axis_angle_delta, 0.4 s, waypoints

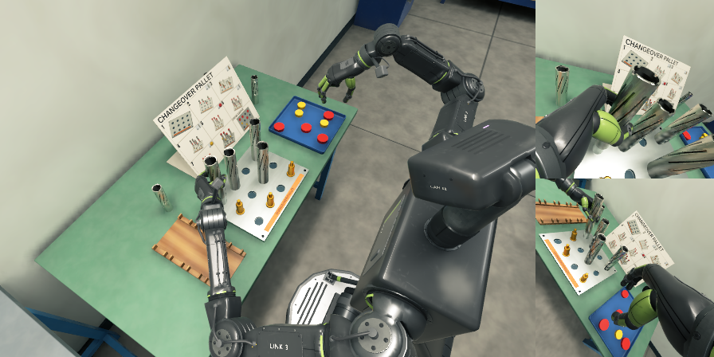R 383 -397 329, 0 0 -100, 90 43 0, 52, tips 15 13 124, 23 81 126, 7 81 125, -10 40 66, -22 39 60. L 614 -44 168, 5 -87 -48, -100 -6 0, 12, tips 15 -34 122, 23 -57 123, 7 -63 123, -10 -44 56, -22 -42 51. Base. Camera 194 352 977, 28 -48 -83, -86 -50 0

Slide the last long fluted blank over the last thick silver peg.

right position: 0.0 0.0 0.0; gripper: 5.2; thumb: 0.0 0.0 0.0; index: 0.0 0.0 0.0; middle: 0.0 0.0 0.0; ring: 0.0 0.1 0.0; little: 0.0 0.0 0.0
left position: 0.0 0.1 -3.3; rotation: 0.99 -0.05 0.10 0.3; gripper: 0.0; thumb: -0.1 -2.3 -0.9; index: -0.1 0.6 -0.2; middle: -0.1 1.3 -0.7; ring: 0.0 0.1 0.0; little: 0.0 0.0 0.0
base: 0.0 0.0 0.0
